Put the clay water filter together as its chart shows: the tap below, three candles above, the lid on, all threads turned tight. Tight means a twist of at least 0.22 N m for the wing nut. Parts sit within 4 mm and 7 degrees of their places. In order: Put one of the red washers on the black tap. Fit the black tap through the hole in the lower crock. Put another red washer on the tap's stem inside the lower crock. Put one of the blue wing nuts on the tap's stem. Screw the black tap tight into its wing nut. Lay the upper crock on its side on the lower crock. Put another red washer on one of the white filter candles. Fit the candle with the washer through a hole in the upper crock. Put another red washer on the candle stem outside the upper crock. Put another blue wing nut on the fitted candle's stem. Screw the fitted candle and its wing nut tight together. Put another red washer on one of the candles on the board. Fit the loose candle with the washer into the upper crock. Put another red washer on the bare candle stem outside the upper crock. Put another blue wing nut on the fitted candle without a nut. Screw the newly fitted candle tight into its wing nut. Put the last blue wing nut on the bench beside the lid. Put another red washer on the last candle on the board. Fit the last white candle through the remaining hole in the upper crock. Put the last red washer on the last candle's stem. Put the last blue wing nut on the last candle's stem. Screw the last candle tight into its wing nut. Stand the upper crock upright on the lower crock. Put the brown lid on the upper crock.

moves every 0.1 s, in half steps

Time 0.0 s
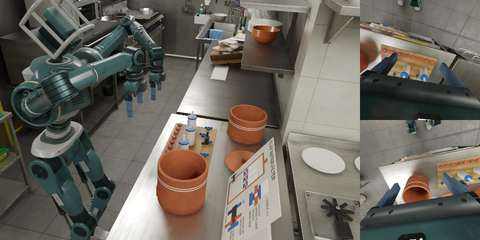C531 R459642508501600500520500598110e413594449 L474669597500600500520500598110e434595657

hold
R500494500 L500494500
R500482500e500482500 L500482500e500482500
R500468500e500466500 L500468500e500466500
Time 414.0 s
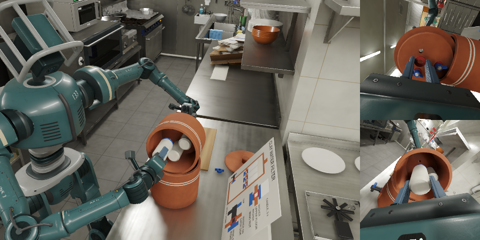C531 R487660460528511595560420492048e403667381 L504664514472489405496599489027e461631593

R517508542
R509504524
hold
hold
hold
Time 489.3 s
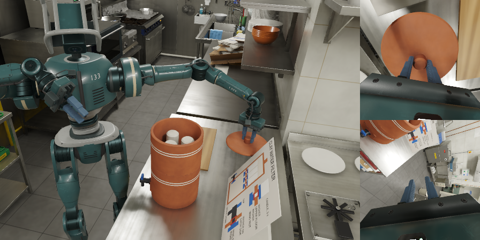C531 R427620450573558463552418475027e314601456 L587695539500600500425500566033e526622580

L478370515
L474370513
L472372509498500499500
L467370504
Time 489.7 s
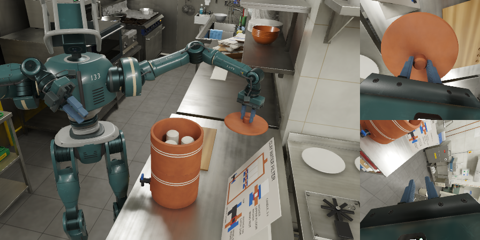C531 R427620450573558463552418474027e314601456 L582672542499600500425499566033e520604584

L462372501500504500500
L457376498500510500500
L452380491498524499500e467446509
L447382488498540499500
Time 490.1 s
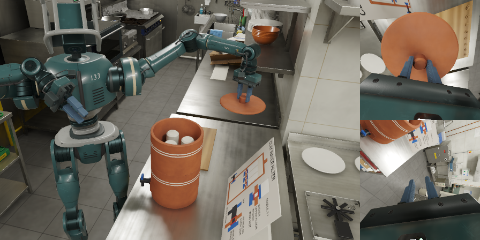C531 R427620450573558463552418474027e314601456 L573643541500600500431500573033e513592587

L439384481500556500500
L433392472499568502500
L424408463499580502500
L417426452500590500500e475466495
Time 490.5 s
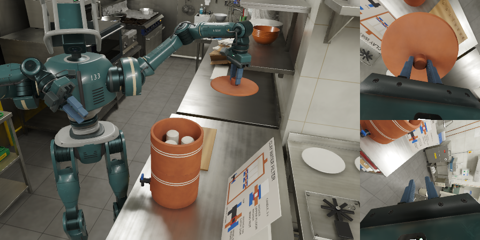C531 R427620450573558463552418474027e314601456 L559621536500600500474500597033e508585588

L411462439500596500500e478470494
L411498430500598500500e496492495
L423542430501592503500e517518494
L438572431501582503500e531532490
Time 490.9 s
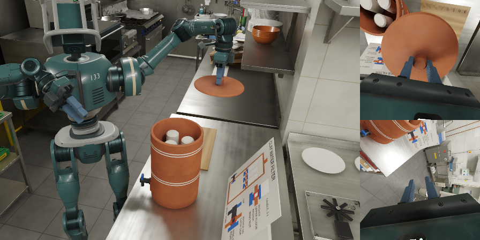C531 R427620450573558463552418474027e314601456 L540619522501600500544500590033e506583587

L454588441499564502500e535536488
L466586450499550502500
L476570465499534502500e532540484
L486550476500522500500e525534489
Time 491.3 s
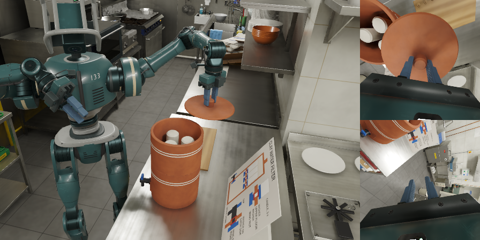C531 R427620450573558463552418474027e314601456 L532637512500600500575500566033e514591584

L494524487e513516494
L498504496e504504498
Le499500502
hold
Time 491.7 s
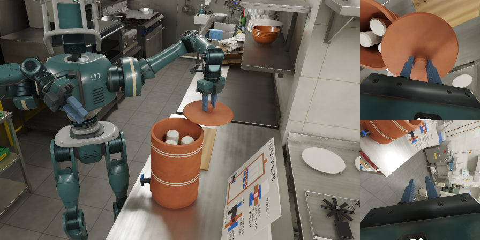C531 R427620450573558463552418474027e314601456 L532641510500600500578500563033e515593583

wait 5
L499494502
hold
hold
hold
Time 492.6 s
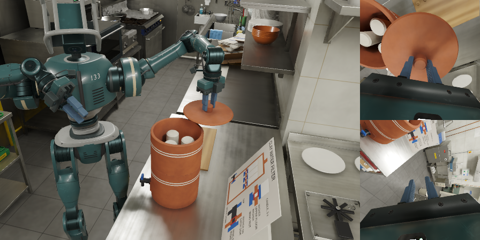C531 R427620450573558463552418474027e314601456 L532641510500600500578500563033e515593583

L477498484
L456498465
L437498449500502500500
L430498445e490460454
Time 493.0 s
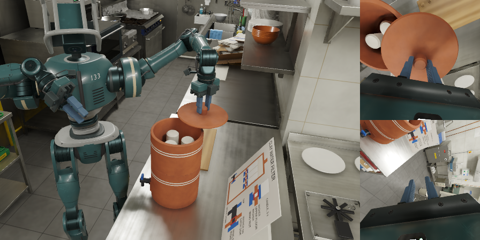C531 R427620450573558463552418474027e314601456 L524641504500600500578500563033e515589578

L427500443e484454449
L425500442e480456442
L425500442e478458439
L430500445
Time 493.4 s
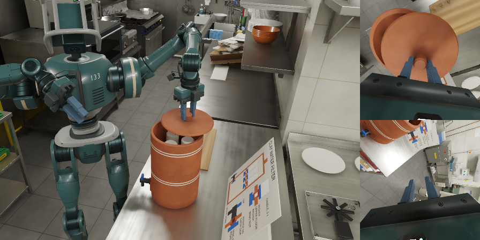C531 R427620450573558463552418474027e314601456 L508642492500600500578500563033e511580566

L448510458
L468518475
L487514490
hold
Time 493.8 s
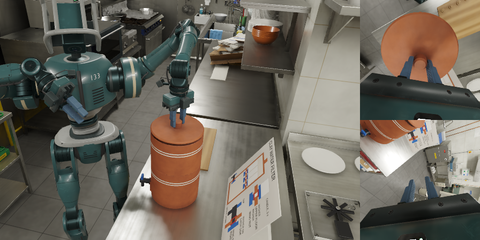C531 R427620450573558463552418474027e314601456 L500645486500600500578500563033e509577559

hold
hold
hold
L500496504
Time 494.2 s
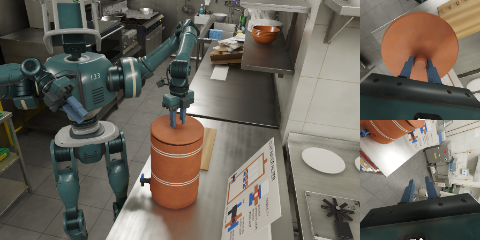C531 R427620450573558463552418474027e314601456 L500645486500600500578500563033e509577559

L500496507
L500500504
L499504502
L499506502
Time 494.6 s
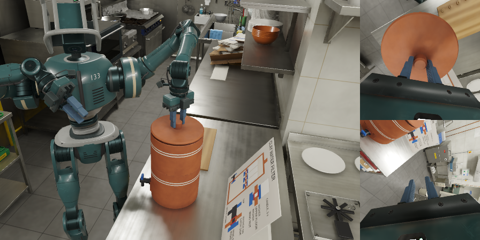C531 R427620450573558463552418474027e314601456 L501646486500600500578500563033e509577560

L499506502
L499506502
L500506500
L500506500
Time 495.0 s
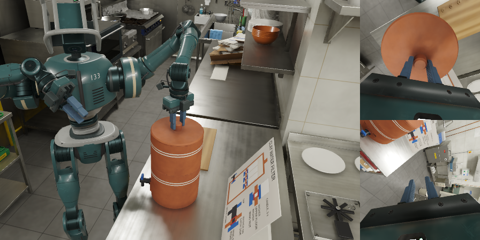C531 R427620450573558463552418474027e314601456 L501648486500600500578500563033e510578559

L500508500
L500496500
hold
hold
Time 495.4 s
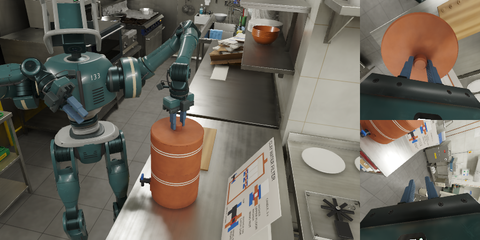C531 R427620450573558463552418474027e314601456 L501648486500600500578500563033e510578559

hold
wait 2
L499500502500500500523
hold
hold
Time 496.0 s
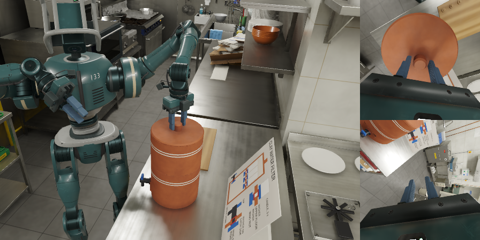C531 R427620450573557463551418475027e314601456 L500648487500600500578500563048e510578559

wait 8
L501500498
hold
hold
hold
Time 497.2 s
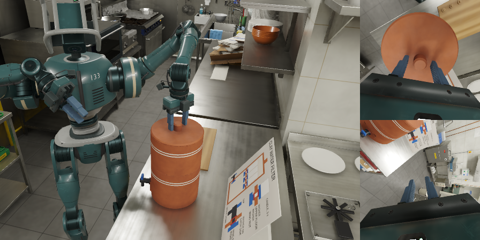C531 R427620450573557463552418474027e314601456 L501648486500600500578500563056e510578559

L499478502
L497456501
L498442499
L498440499e495494504
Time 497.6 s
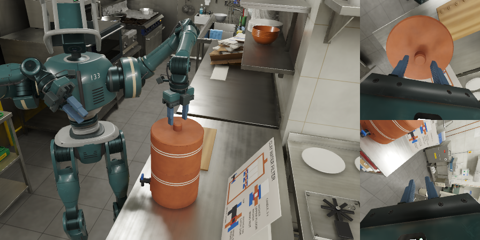C531 R427620450573557463551418475027e314601456 L500640486500600500578500563056e509576560

L500444500e502502504
L500454500e502502501
L500474500
hold
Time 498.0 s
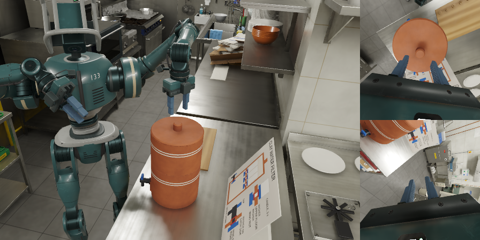C531 R427620450573557463552418475027e314601455 L500631486500600500578500563056e509576561

hold
L500500500
hold
hold
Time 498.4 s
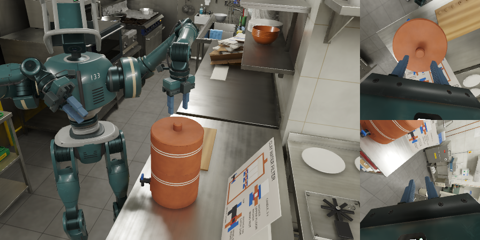C531 R427620450573557463552418474027e314601456 L500631486500600500578500563056e508576561

hold
hold
hold
hold
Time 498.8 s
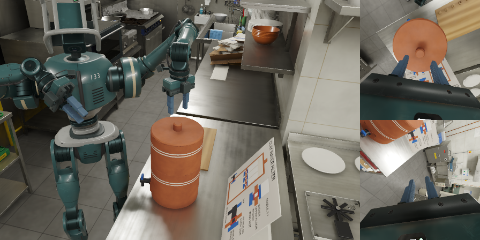C531 R427620450573557463551418474027e314601456 L500631486500600500578500563056e508576561

done
